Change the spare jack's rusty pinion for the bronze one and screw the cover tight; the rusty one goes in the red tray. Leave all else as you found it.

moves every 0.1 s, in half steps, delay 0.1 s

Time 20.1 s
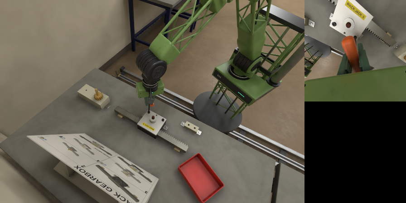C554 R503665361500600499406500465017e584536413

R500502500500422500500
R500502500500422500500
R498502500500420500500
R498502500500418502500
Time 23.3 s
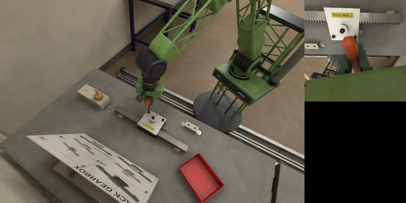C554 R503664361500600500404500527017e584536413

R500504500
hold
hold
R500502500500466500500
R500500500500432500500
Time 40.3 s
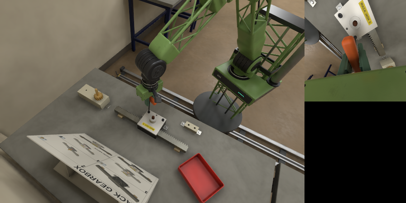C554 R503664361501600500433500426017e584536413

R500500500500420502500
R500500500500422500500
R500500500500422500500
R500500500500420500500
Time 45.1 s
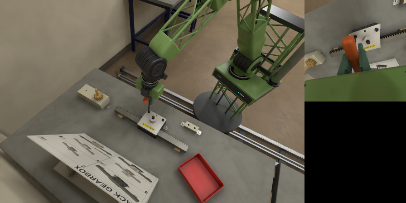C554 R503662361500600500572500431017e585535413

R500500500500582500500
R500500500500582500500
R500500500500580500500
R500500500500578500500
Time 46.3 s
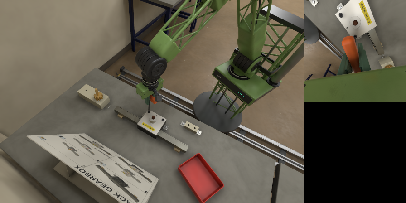C554 R503662361500600500414500449017e585535413

R500500500500578500500
R500500500500580500500
R500500500500580500500
R500502500500560500500
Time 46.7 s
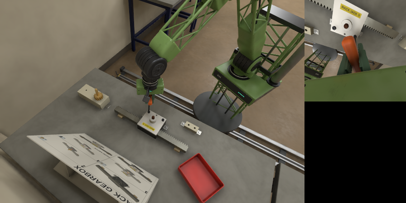C554 R503662361500600500400500499017e585535413

R500508500500528500500
R500512500
R500510500
R500506500
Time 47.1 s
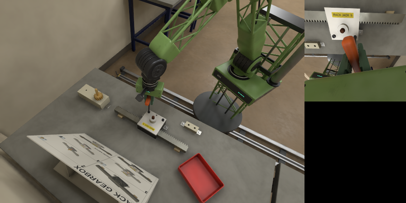C554 R503664361500600500404500527017e584536413

hold
hold
R500500500500466502500
R500500500500432502500
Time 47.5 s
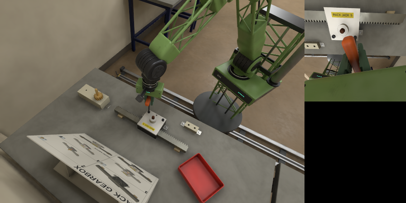C554 R503664361500600500401500516017e584536413

R500500500500420500500
R498500500500420500500
R498500500500422500500
R498500500500420500500
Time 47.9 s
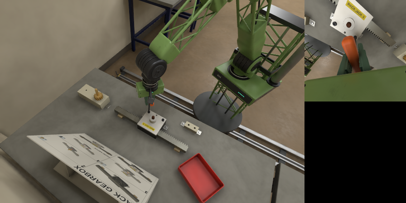C554 R503664361500600499407500464017e584536413

R500500500500420500500
R500500500500420502500
R500500500500420502500
R500500500500420500500
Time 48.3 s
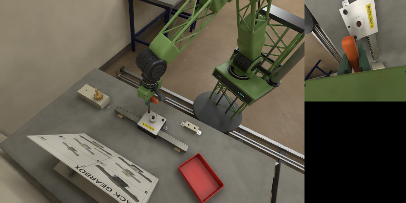C554 R503664361500600500451500413017e584536413

R500500500500420500500
R500500500500420500500
R498500500500422500500
R500500500500422500500
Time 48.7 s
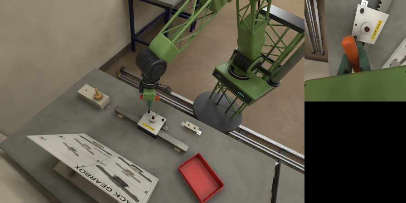C554 R503664361501600500510500400017e584536413

R500500500500420502500
R500500500500420502500
R498500500500420500500
R500500500500420500500
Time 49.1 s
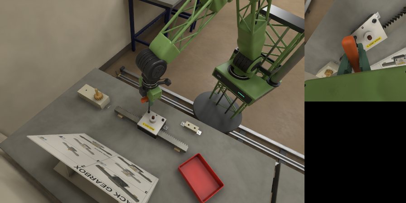C554 R503664361501600500565499424017e584536413

R500500500500420500500
R500500500500420502500
R500500500500420500500
R500500500500420500500
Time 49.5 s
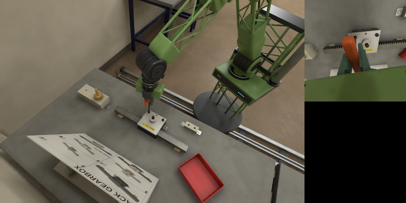C554 R503664361500600500597500476017e584536413

R498500500500420500500
R500500500500422502500
R500500500500422502500
R500500500500420500500
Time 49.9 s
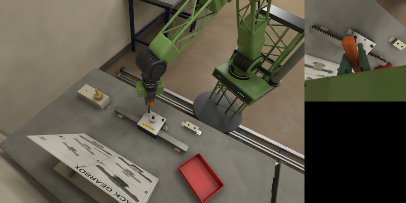C554 R503664361500600500596500528017e584536413

R498500500500420500500
R500500500500420502500
R500500500500420502500
R498500500500420500500
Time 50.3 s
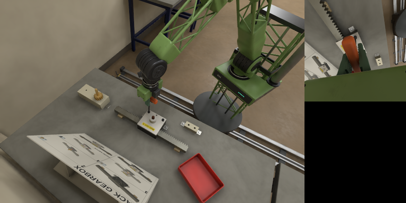C554 R503664361500600500556500583017e584536413

R498500500500420500500
R500500500500420502500
R500500500500420502500
R498500500500424500500
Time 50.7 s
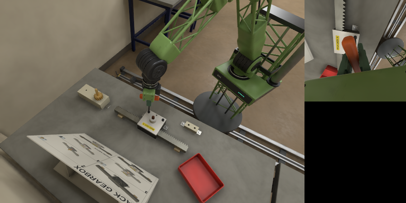C554 R503664361500600500498500600017e584536413

R498500500500438500500
R500498500500458502500
R500490500500484502500
R500484500500514500500
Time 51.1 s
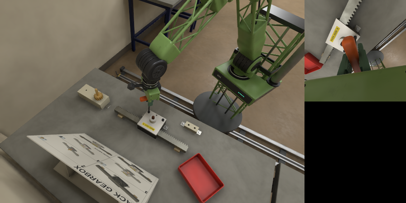C554 R503663361500600500466500594017e584536413

R498486500500546500500
R500496500500570500500
R500502500500578500500
R500500500500578500500
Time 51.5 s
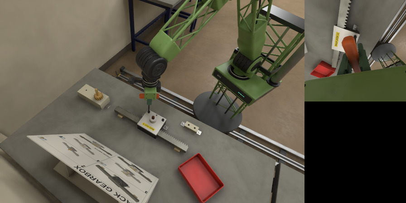C554 R503661361500600500504500600017e585535413

R500500500500578500500
R500500500500578500500
R500500500500578500500
R500500500500578500500
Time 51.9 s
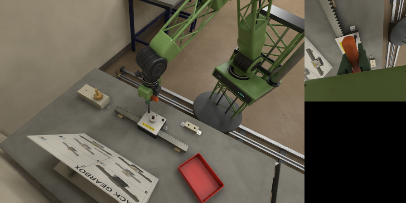C554 R503661361500600500560500580017e585535413

R500500500500578500500
R500500500500578500500
R500500500500580500500
R500498500500580500500
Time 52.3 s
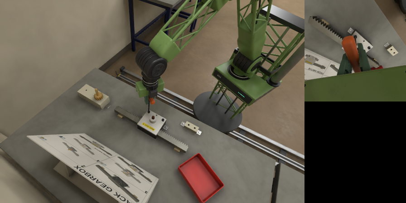C554 R503661361500600500597500525017e585535413

R500500500500580500500
R500500500500582500500
R500500500500582500500
R500500500500582500500
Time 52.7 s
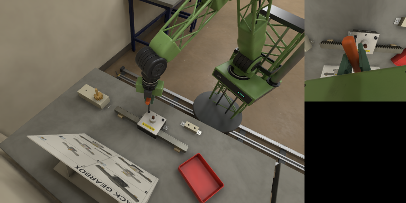C554 R503661361500600500593500463017e585535413

R500500500500582500500
R500500500500582500500
R500498500500582500500
R500500500500582500500
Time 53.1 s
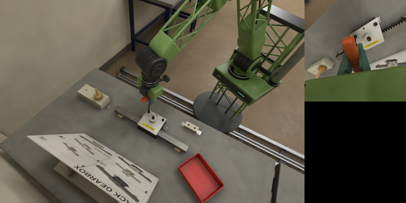C554 R503661361500600500554500416017e585535413

R500500500498580500500
R500500500498580500500
R500498500500580500500
R500500500500578500500
